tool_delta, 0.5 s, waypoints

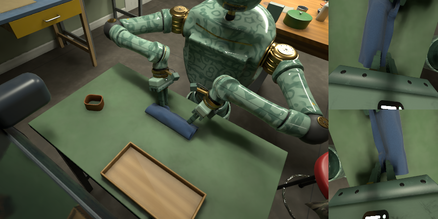R 41 628 572, 16 92 -36, -58 -21 -79, 16. L 154 629 485, -39 92 4, 57 21 79, 16. Base. Camera 1505, 5 76 64, 100 -7 0

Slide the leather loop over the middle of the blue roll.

R503494477512500507507 L516507482485501496510 B500500500
